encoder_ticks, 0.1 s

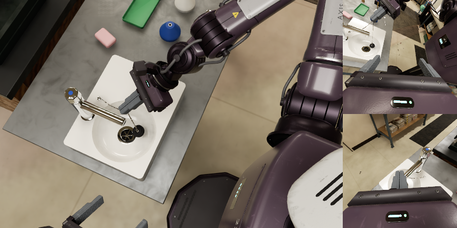R joints -21 116 10 139 -13 -2 -80, 448 -129 287, 51 59 -63, 76 -65 0, 0. L joints 60 72 -46 127 -64 46 -98, 338 96 353, -25 -82 -52, -92 3 40, 110. Torso joints 800. Camera 243 56 1014, 12 -29 -95, -91 -41 0
1814,3363,2161,3625,1898,2029,1133,0,2730,2865,1529,3491,1321,2577,931,110,800

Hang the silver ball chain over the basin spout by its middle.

1735,3399,2210,3631,1933,1985,1142,0,2730,2865,1529,3490,1320,2577,930,110,800
